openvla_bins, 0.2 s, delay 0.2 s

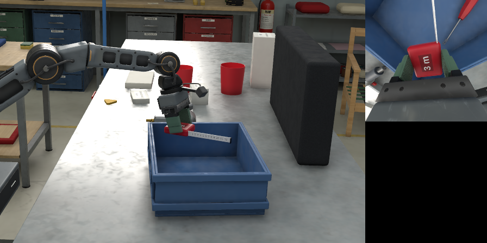R -7 11 1667, 22 95 22, -38 29 -88, 63. Camera 705, 3 -94 -33

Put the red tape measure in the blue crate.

133 154 138 128 128 128 145
